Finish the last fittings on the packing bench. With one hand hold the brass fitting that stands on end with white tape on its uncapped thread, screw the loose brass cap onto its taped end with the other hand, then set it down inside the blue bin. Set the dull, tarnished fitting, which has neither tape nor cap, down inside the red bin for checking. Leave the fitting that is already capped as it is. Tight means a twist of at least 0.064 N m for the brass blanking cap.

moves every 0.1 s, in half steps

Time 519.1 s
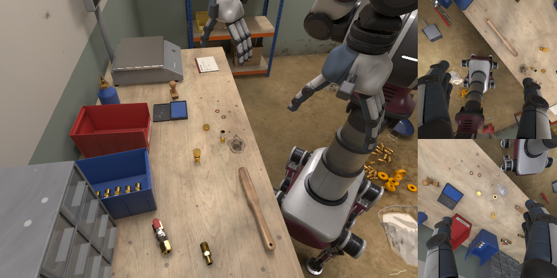C546 R510582423500600500579500439126t500425645i523574647m500574647r477574647e581492406 L559577340500600500421500561126t500576645i523426647m500426647r477426647e636516322

hold
Li500498499r500498499
Li500490495r500490495
Li500486493r500486493
Li500480489r500480489
Li500485491r500485491
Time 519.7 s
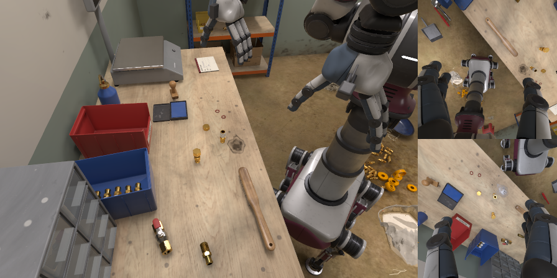C546 R510582423500600500579500439126t500425645i523574647m500574647r477574647e581492406 L559577340500600500421500561126t500576645i523413640m500426647r477413640e636516322

Li500487491r500487491
Li500491492r500491492
hold
hold
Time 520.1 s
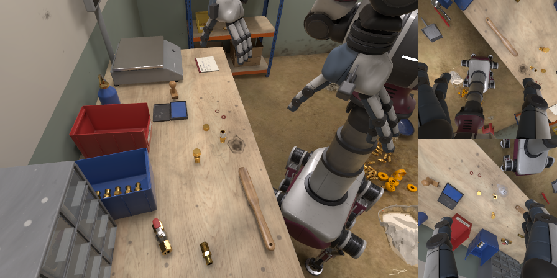C546 R510582423500600500579500439126t500425645i523574647m500574647r477574647e581492406 L559577340500600500421500561126t500576645i523400631m500426647r477400631e636516322

Ri500503499r500503499
Ri500511495r500511495 Li500499500r500499500
Ri500517491r500517491 Li500500501r500500501
Ri500521487r500521487 Li500500501r500500501
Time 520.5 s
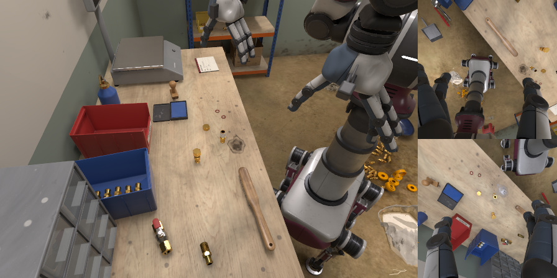C546 R510582423500600500579500439126t500425645i523582643m500574647r477582643e581492406 L559577340500600500421500561126t500576645i523397628m500426647r477397628e636516322

Ri500517489r500517489
Ri500512492r500512492
Ri500508494r500508494 Li500499499r500499499
hold
Rt500501500m500499500 Lt500499500m500501500
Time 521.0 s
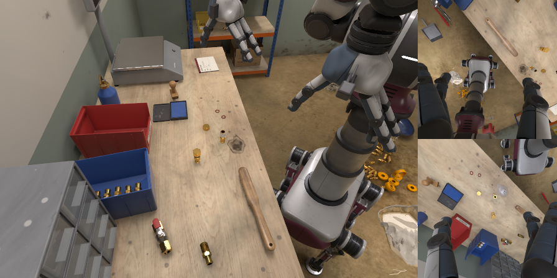C546 R510582423500600500579500439126t500424645i523602630m500574647r477602630e581492406 L559577340500600500421500561126t500576645i523399630m500426647r477399630e636516322

R497512501500494500500t500509500m500491500e492504493 L496512511499508506500t500491500i500499499m500509500r500499499
R493530501500486500500t500512500m500488500e478510486 L487530527496518519500t500488500m500512500
R489544503500480500500t500511500m500489500e470510488 L482540540495526525500t500489500m500511500
R489546503500480500500t500509499m500490499e468504500 L480542544494530527500t500491499m500511499
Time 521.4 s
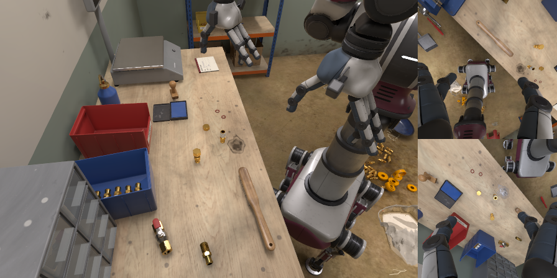C546 R509586423500600500583500445113t500433646i523603629m500564647r477603629e577493404 L557581344492600499426495567113t500566646i523399631m500436647r477399631e637516321

R491546504500480500500t500508499m500489499e467504502 L480544544494530527500t500493500m500511500
R489544503500478500500t500507500m500489500e465510492 L481544542494528527500t500494500m500511500
R489546503500478500500t500506500m500488500e465512492 L482546540496528528500t500494500m500512500
R489546503500480500500t500507500m500487500 L480546539496528528500t500493499m500512500
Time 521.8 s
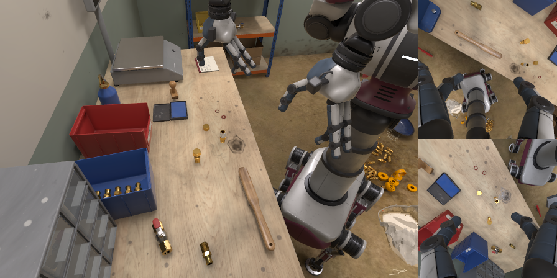C546 R507597424500600500592500460090t500442645i523603629m500550647r477603629e570495404 L551592354470595498447485584090t500558646i523399631m500450647r477399631e638517319

R489546503499480502500t500508500m500488500e463508505 L481544542494528527500t500492499m500512500
R489546503499478502500t500509500m500488500e463512496 L480544544494528527500t500492499m500512500
R489546503500478500500t500509500m500488500e462514495 L481544542496528528500t500492500m500512500
R489544503500480500500t500509500m500495500 L480546539496530528500t500491500m500505500
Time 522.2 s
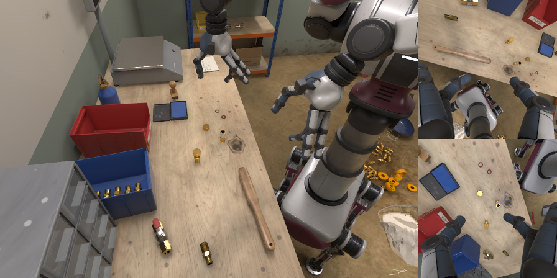C546 R505606425500600500596500473070t500450645i523603629m500537647r477603629e561498404 L547600362454589502466481592070t500551645i523399631m500463647r477399631e635518320

R489544503500480500500t500509500m500495500 L480546539494530527500t500490500m500505500
R489546503500478500500t500509500 L481546542494528527500t500490500
R489546503499478502500t500511500 L482546540494528527500t500489500m500502500e473546487
R490546501499480502500t500503500 L480546539494530527500t500496500m500507499
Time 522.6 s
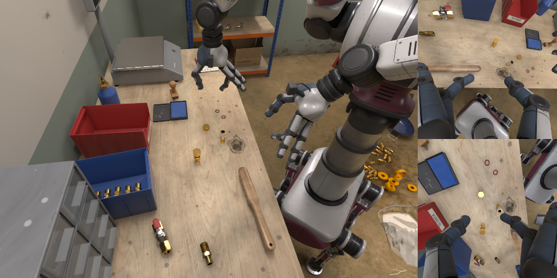C546 R502617426500600500600500491053t500461645i523603629m500531647r477603629e552500407 L542611372437577511494481598053t500539645i523399631m500469647r477399631e630524321

R490544501500480500500t500508499i500499501m500485497r500499501 L480544539496530528500t500486498i500501501m500523494r500501501
R489544503500480500500t500504500i500500499m500499500r500500499 L479542541496528528500t500498500i500498498m500501500r500498498
R489546503500478500500t500505499 L478544540495528529500t500497500m500494501
R489546503500478500500t500503500m500507501 L478546540493528528500
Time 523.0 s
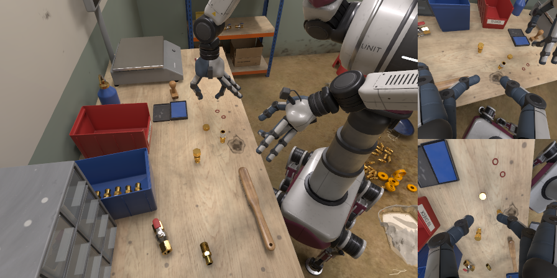C546 R500626426500600500600500504041t500466645i523601630m500525646r477601630e543504411 L538619380428566522516484598035t500532644i523400631m500479645r477400631e624543314

R489546503502480501500i500504496r500504496e456518526 L479546538493528528500i500497497m500493501r500497497
R489544503499480502500i500504496r500504496e457520529 L480546539496530528500
R489544503499480502500i500504496r500504496e459522525 L479546541496530528500
R490546501500480500500i500504496r500504496 L478546540494528527500
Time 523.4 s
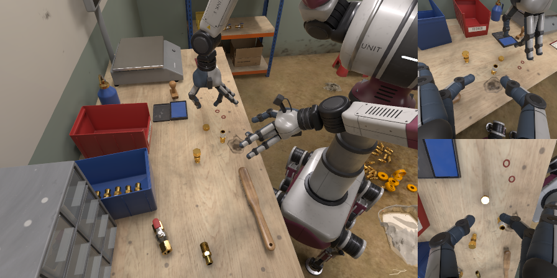C546 R498637427500600500598500521044t500468645i523599632m500530646r477599632e533508416 L533630390422550538541495591046t500533645i523400631m500469647r477400631e622565311

R492546502500484500500i500504496r500504496 L477546537494528527500
R495544502500488500500i500504496r500504496 L476548535496528528500
R497540501e473528503 L475552532497520521500
R500536500e478528499 L473556528
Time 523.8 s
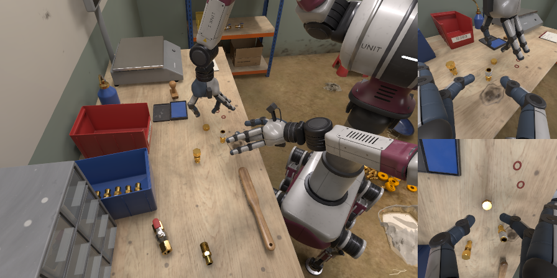C546 R496646427500600500595500530044t500468645i523599632m500530646r477599632e526515418 L528640398423538551557507582046t500533645i523400631m500469647r477400631e622587314

R499532502e479524504 L471556523499502502500
R499530502i500504496r500504496e479520509 L473552519
R500526500e481518510 L478544515
R500524500e484516507 L482536513
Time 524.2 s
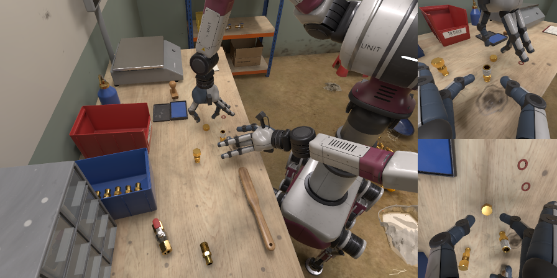C546 R496653427500600500595500530044t500468645i523599633m500530646r477599633e522519419 L522651402423538551558508581046t500533645i523400631m500469647r477400631e620598321

R500516500i500504496r500504496 L488524509
hold
hold
Ri500504496r500504496
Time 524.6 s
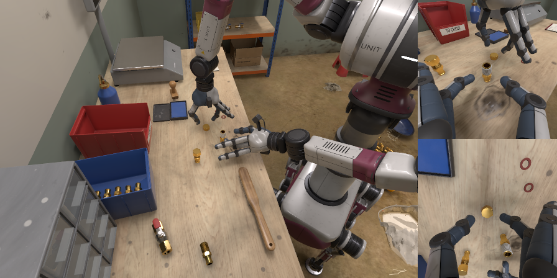C546 R496655427500600500595500530044t500468645i523598633m500530646r477598633e520521420 L521654404423538551558508581046t500533645i523400631m500469647r477400631e619601324

hold
hold
Le509518500
Ri500504496r500504496 Le516530500
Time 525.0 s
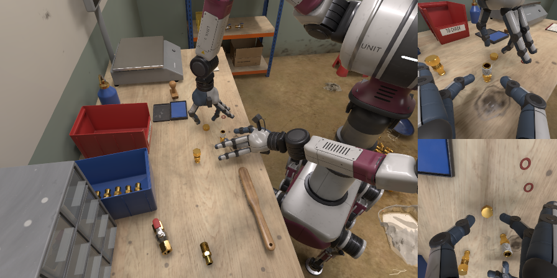C546 R496655427500600500595500530044t500468645i523598633m500530646r477598633e520521420 L521654403423538551558508581046t500533645i523400631m500469647r477400631e620602324

Le517534503
Le517532503
Le516532504
Ri500506494r500506494 Le518532505
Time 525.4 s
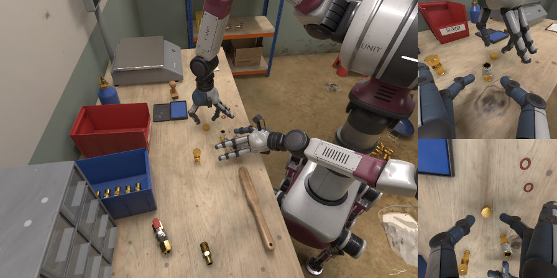C546 R496655427500600500595500530044t500468645i523598633m500530646r477598633e520521420 L521654403423538551558508581046t500533645i523400631m500469647r477400631e623609324

Le518532508
R501506498t500501500i500505496m500498500r500505496 L495506502t500495500i500498498m500505500r500498498e513530514
R502520497t500509498i500502498m500487497r500502498 L483518509
R500530496t500502500i500503497m500497500r500503497 L475526516
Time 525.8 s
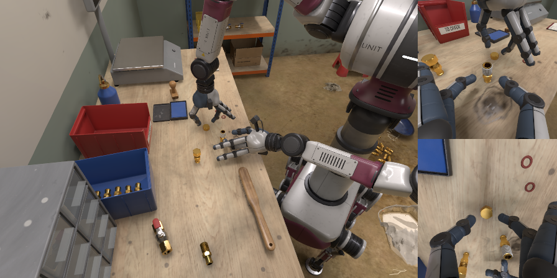C546 R496656427500600500595500530040t500470645i523601631m500527646r477601631e519522420 L519655404423538551558508581040t500530645i523400632m500472647r477400632e625614327

R499532497t500511497i500499500m500485496r500499500 L471526518t500494499i500498498m500509498r500498498
R500526500t500498501i500502498m500505502r500502498 L475522516t500499500i500497497m500501500r500497497
R500520500t500498501m500505501 L482514513t500499500i500496496r500496496
R500514500 L486508508i500496496r500496496
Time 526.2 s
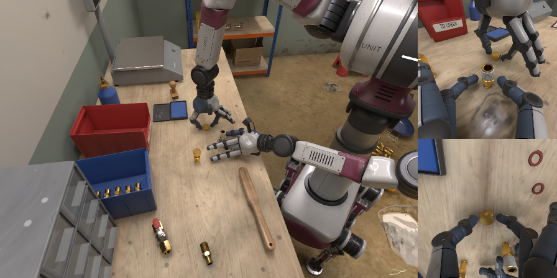C546 R496662427500600500595500530033t500473644i523602630m500524646r477602630e516527421 L514660407423538551558508581033t500527644i523401632m500476646r477401632e621615334

Li500497498r500497498
hold
Li500496496r500496496
Rt500504500m500496500 Lt500494500i500498498m500507500r500498498
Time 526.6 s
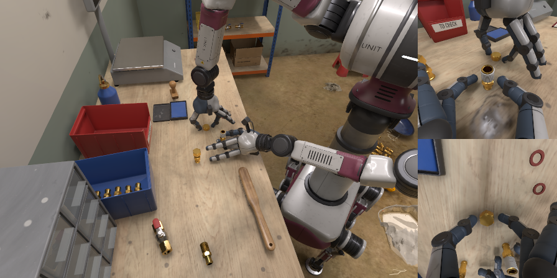C546 R496663427500600500595500530037t500472645i523602629m500527646r477602629e515527422 L513660408423538551558508581034t500527645i523398630m500475647r477398630e620615335

Lt500496500m500503499
Rt500505500 Lt500490497i500503502m500516495r500503503
Rt500505500m500496500 Lt500496500i500499500m500505500r500499500
Rt500505500m500496500 Lt500497501
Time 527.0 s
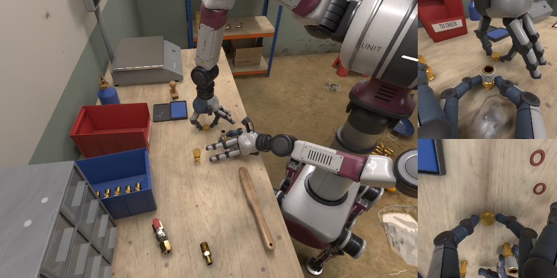C546 R496663426500600500595500530029t500476645i523602629m500522646r477602629e515527422 L513660408423538551558508581019t500521644i523399630m500484645r477398630e620615335

Rt500503499m500496499 Lt500497500i500499499m500504500r500500499
Rt500515495i500496503m500478492r500496503 Lt500485494i500504503m500522489r500502502
Rt500524490i500494505m500466483r500494505 Lt500475487i500506505m500537477r500505504
Ri500494505m500468484r500494505 Lt500472485i500506505m500538475r500506505
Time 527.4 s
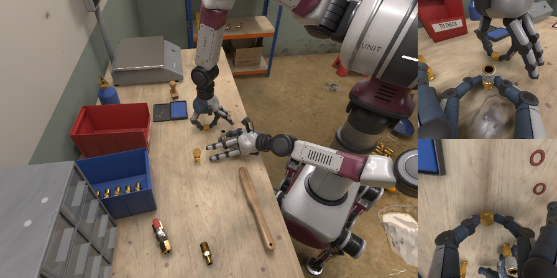C546 R496663426500600500595500530021t500479644i523599632m500518645r477599632e515527422 L513660408423538551558508581014t500518643i523402632m500486644r477402633e620615335

Rt500521491i500494505m500471486r500494505 Lt500471485i500506505m500539475r500507506
Rt500519493i500494505m500473488r500494505 Li500506505r500506505
Rt500517493i500493505m500475489r500493505 Li500507504r500505504
Rt500516494i500493504m500476490r500493504 Lt500473486i500507504
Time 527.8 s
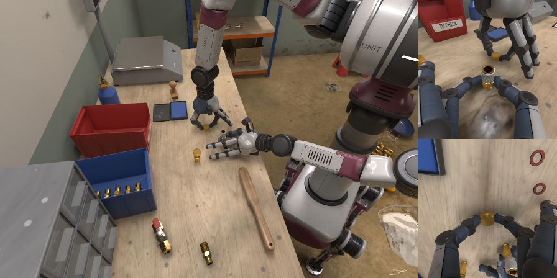C546 R496663426500600500595500530022t500479644i523591638m500518646r477591638e515527422 L513660408423538551558508581014t500517643i523410638m500486645r477409639e620615335

R500498500t500515495i500493504m500478491r500493504 Li500507504r500503502
R501464498i500493504m500479491r500493504 Li500507504
R502422497500498500500t500514495i500493504m500479492r500493504
R508416493500484500500i500493504m500480492r500493504 Li500506503r500501501
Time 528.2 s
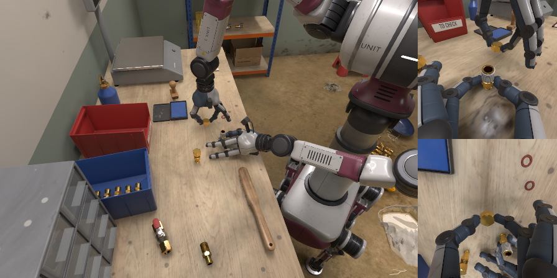C546 R497652426500600500595500532022t500479644i523583643m500519646r477583643e520521419 L513660408423538551558508581014t500517643i523417642m500486645r477411640e620615335

R510436490500466500500t500513496i500493503m500481493r500493503 Li500506503
R510456487500452500500m500482493
R512466486500444500500t500512496e533472486
R514470483500442500500m500483494e532478479
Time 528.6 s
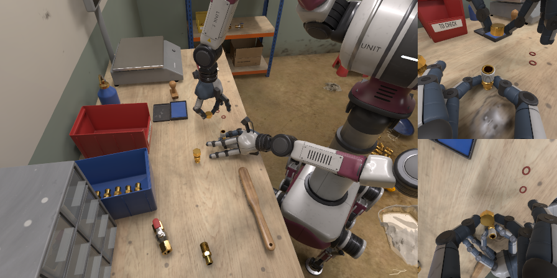C546 R499644424500600500581500559022t500479645i523577645m500519646r477577645e529512417 L513661408423538551558508581014t500517643i523421645m500486645r477413641e620615335

R517470482500442500500t500511496m500484494e533480477
R515474481500444500500t500510497m500485495
R518480480501444498500e526484487
R519484478501444498500m500486495e523488483
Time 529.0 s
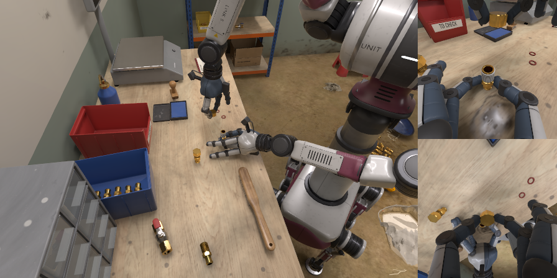C546 R503638419500600500545500590022t500479645i523577645m500519646r477577645e535508414 L513660408423538551558508581014t500517643i523422645m500486645r477413641e620615335

R520488477500442500500t500509497e523488483
R522494473500442500500m500487495e518492487
R524498472500444500500e516494488
R524500474500444500500t500508497e513496489
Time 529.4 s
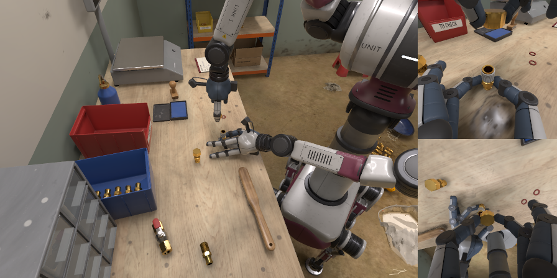C546 R508637414500600500504500600023t500479645i523577645m500519646r477577645e539506410 L513660408423538551558508581014t500517643i523422645m500486645r477413641e620615335

R524504472498444499500e510498490
R520514477498454499500
R513526484500470500500t500510497m500486495
R508532490500484500500m500485495
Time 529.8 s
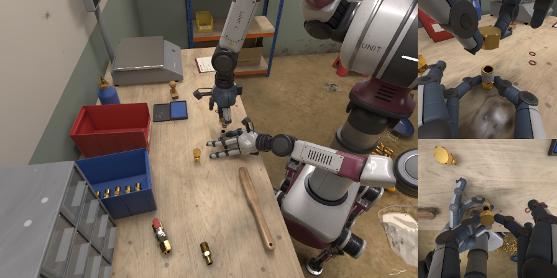C546 R511641409500600500475500597023t500479645i523577645m500519646r477577645e539507409 L513660408423538551558508581014t500517643i523422645m500486645r477413641e620615335

R502528497t500511496e480520496
R500516500
R502506501t500510497
hold
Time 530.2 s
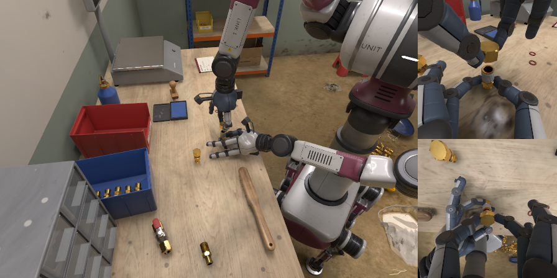C546 R512644409500600500473500596022t500479644i523577645m500519646r477577645e536510408 L513660408423538551558508581014t500517643i523422645m500486645r477413641e620615335

hold
hold
R501512498
R501524498t500509497m500487495
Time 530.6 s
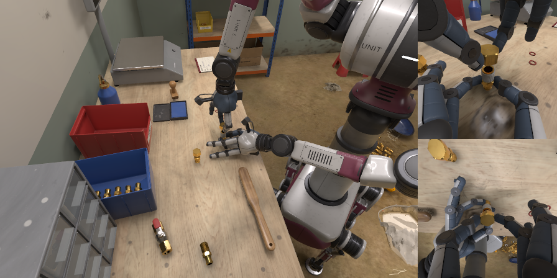C546 R512645409500600500474500596023t500479645i523577645m500519646r477577645e535510408 L513660408423538551558508581014t500517643i523422645m500486645r477413641e620615335

R500524500t500508497
R500518500
R500514500
R501514498t500509497m500486495
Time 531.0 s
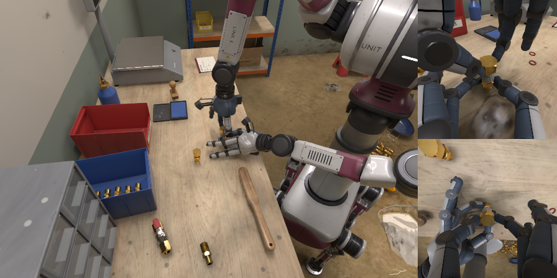C546 R512649409500600500473500596023t500479645i523577645m500519646r477577645e532514409 L513660408423538551558508581014t500517643i523422645m500486645r477413641e620615335

R500512500t500510497m500485495
R500510500500506500500m500485494
R500506500500540500500
R500502500500578500500
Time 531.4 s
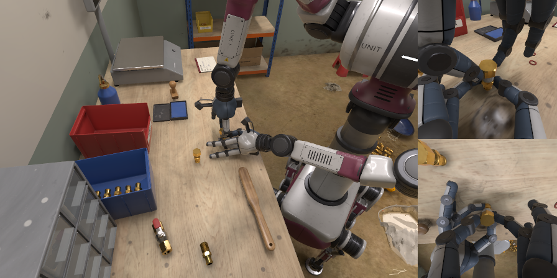C546 R512651409500600500493500600022t500479645i523577645m500519646r477577645e530515408 L513661408423538551558508581014t500517643i523422645m500486645r477413641e620615335

R501502503500598500500
R501502503500602500500t500511496m500484494
R502500501500600500500
R502502501500594500500
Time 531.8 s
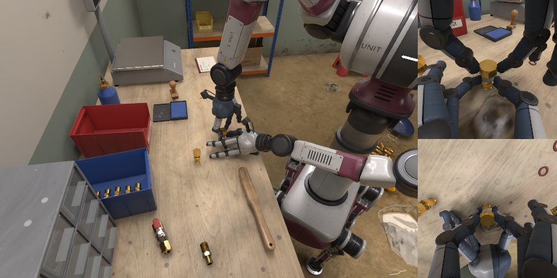C546 R512651409500600500555500584022t500479645i523577645m500519646r477577645e534517402 L513660408423538551558508581014t500517643i523422645m500486645r477413641e620615335

R502502501500560500500
hold
hold
hold
hold
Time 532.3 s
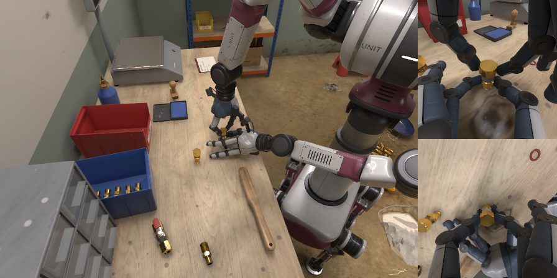C546 R512651409500600500575500566022t500479644i523577645m500519646r477577645e535517399 L513660408423538551558508581014t500517643i523422645m500486645r477413641e620615335

Rt500506498m500491497
R503500499500492500500t500501500m500499500
R503500499500450500500t500499500m500502500
R501502498501406498500t500497500m500503500e480492537
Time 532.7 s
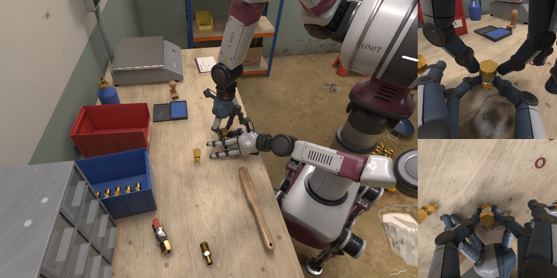C546 R513651409500600500564500577025t500478645i523577645m500520646r477577645e535517401 L513660408423538551558508581014t500517643i523422645m500486645r477413641e620615335

R499502502500384500500t500497500m500503500
R499500502500378500500i500502499r500502499
R498498499500378500500t500498500
R499500497500378500500t500501500m500499500
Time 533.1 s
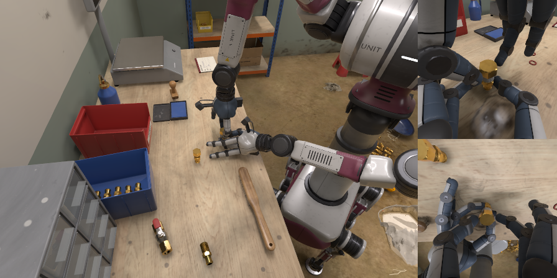C546 R512651409500600500471500596031t500474645i523578644m500522646r477578644e530515409 L513660408423538551558508581014t500517643i523422645m500486645r477413641e620615335

R498500499500380500500t500501500i500510495m500500501r500510495e491498516
R499500502500380500500t500504500i500524485m500497501r500524485 L499500502
R500500500500380500500t500501500m500499500
R501500498500396500500t500506499i500512491m500492498r500512491
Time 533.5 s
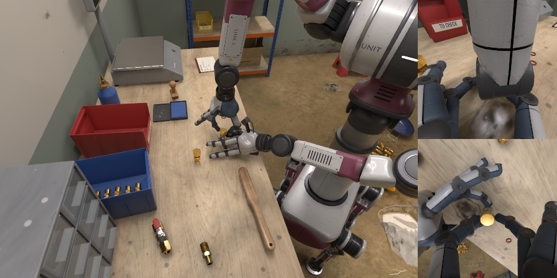C546 R512651409500600500408500538027t500477645i523600632m500521647r477600632e528515412 L513660408423538551558508581014t500517643i523422645m500486645r477413641e620615335

R500500500500478500500t500501500i500505496m500497499r500505496
R500500500500568500500t500506498i500499500m500490497r500499500
R500500500500614500500t500510496i500494505m500483494r500494505
R500500500500622500500t500513496i500494505m500480493r500494505
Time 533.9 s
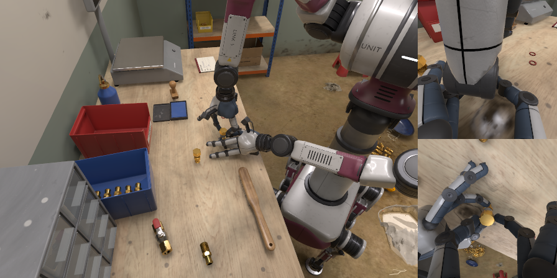C546 R512651409500600500427500568024t500478644i523599632m500519646r477599632e529515411 L513660408423538551558508581014t500517643i523422645m500486645r477413641e620615335

R500500500500622500500t500512496i500494505r500494505
R502500501500622500500t500512496i500493505m500481493r500493505
R502500501500622500500i500493505r500493505
R500500500500622500500t500509497i500496503m500486495r500496503
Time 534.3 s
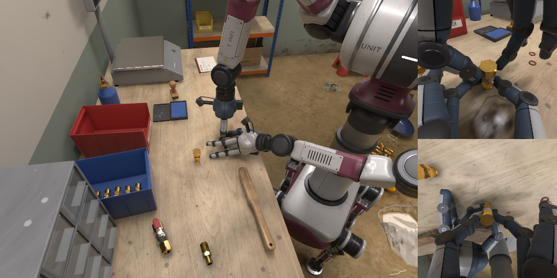C546 R512651409500600500519500598023t500479644i523591639m500519646r477591639e532516406 L513660408423538551558508581014t500517643i523422645m500486645r477413641e620615335

R500500500502620501500t500503499i500502499m500495498r500502499
R501500498502604501500t500499500i500505497m500501500r500505497
R501500498500522500500t500498500m500502500
R501500503500432500500t500497500m500503500
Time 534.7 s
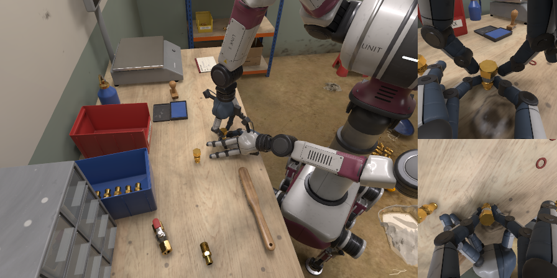C546 R512651409500600500557500582027t500476644i523594636m500521647r477594636e536518398 L513660408423538551558508581014t500517643i523422645m500486645r477413641e620615335

R498500503500386500500t500497500i500502498m500503500r500502498
R499500502500376500500
R501500498500378500500i500503498r500503498
R501500498500378500500t500501500i500504497r500504497
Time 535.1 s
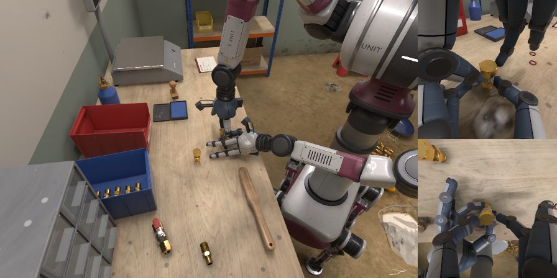C546 R512651409500600500471500596032t500474645i523593637m500523647r477593637e531516407 L513660408423538551558508581014t500517643i523422645m500486645r477413641e620615335

R498500499500378500500
R498500499500380500500t500503500i500509493m500496500r500509493
R498500499500380500500t500504501m500495500
R500500500500396500500
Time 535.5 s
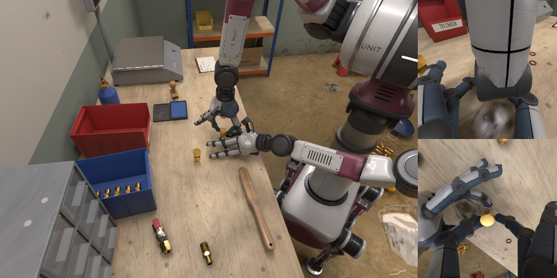C546 R512651409500600500408500538027t500477645i523600632m500521647r477600632e528515412 L513660408423538551558508581014t500517643i523422645m500486645r477413641e620615335

R500500500500478500500t500501500m500498499
R502500501500568500500t500504498i500501499m500491497r500501499
R502500501500614500500t500509496i500497502m500484494r500497502
R502500501500622500500t500511496i500494505m500481493r500494505
